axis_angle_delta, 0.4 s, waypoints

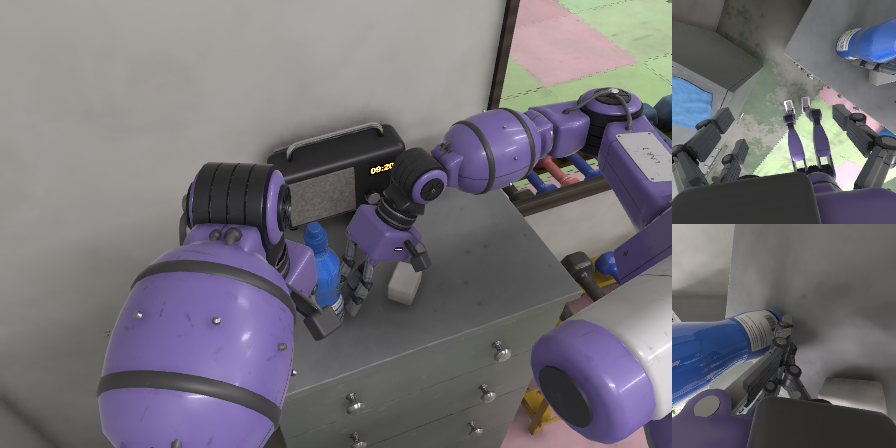R 568 -165 29, 31 48 -82, -45 -69 -57, 0. L 534 70 242, 0 0 -100, 0 -100 0, 128. Camera 310 312 811, 33 -59 -74, -90 -43 -6

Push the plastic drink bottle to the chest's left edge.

right position: 2.5 3.9 0.0; rotation: -0.69 -0.50 0.53 0.1
left position: 0.0 0.0 0.0; rotation: -0.89 0.46 0.00 0.1
